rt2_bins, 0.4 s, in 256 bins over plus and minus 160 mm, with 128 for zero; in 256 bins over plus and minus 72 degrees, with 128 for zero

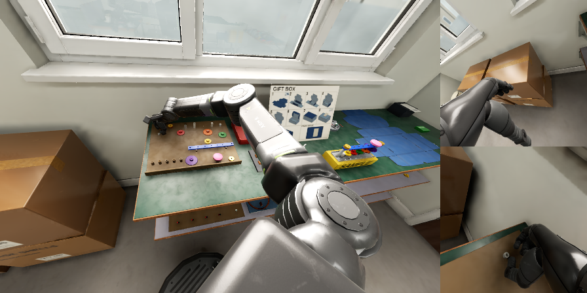R 713 -290 21, 7 6 -100, 100 0 7, 8, tips 18 30 107, 18 64 108, 6 44 74, -10 40 66, -21 39 59. L 452 242 247, 0 0 -100, -100 0 0, 96, tips 15 12 123, 21 -106 124, 4 -106 125, -13 -107 122, -28 -104 102. Base. Head -46 41. Camera 124 -60 559, 42 -54 -73, -71 -70 10

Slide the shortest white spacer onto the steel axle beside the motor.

0 127 133 114 128 128 127 234 128 128 128 128 128 128 128 128 128 128 128 128 128 128 128 128 128 128 128 128 128 0 128 128 128 128 128 128 128 128 128 128 128 128 128 128 128 128 128 128 128 128
